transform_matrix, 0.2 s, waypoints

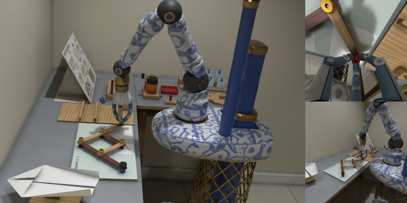R 362 -38 65, -7 -7 -100, -14 -99 8, 15, tips 0 -17 146, 13 7 147, -13 8 146. Base. Camera 420 1538 862, -11 -91 -40, -99 7 10
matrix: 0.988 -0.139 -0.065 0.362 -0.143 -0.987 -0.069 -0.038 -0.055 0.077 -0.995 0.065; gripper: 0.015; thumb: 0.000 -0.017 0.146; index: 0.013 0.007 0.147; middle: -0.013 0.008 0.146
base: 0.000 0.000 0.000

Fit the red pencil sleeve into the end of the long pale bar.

matrix: 0.990 -0.143 -0.013 0.360 -0.143 -0.990 -0.016 -0.041 -0.011 0.018 -1.000 0.064; gripper: 0.000; thumb: 0.000 -0.006 0.142; index: 0.000 -0.001 0.139; middle: -0.001 0.001 0.139
